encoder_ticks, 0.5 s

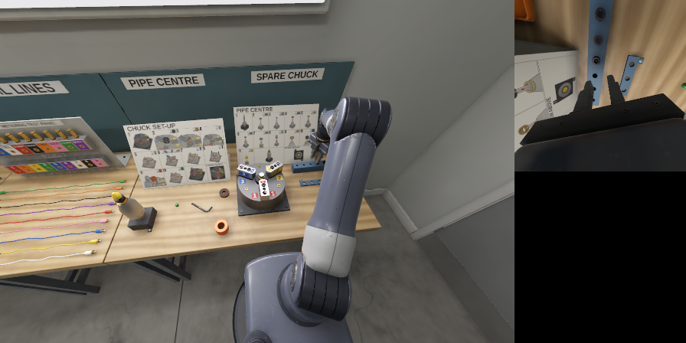R joints 20 50 64 0 66 44, 579 -190 96, -1 1 -100, -90 -43 0, 28. Torso joints 538. Base. Head -5 50. Camera 18 146 699, 64 -6 -77, -9 -100 0
2279,2622,2780,2053,2796,2551,28,538,0,0,2048,1990,2618

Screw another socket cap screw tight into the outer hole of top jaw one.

2302,2689,2734,2049,2772,2457,28,538,0,0,2048,1990,2618
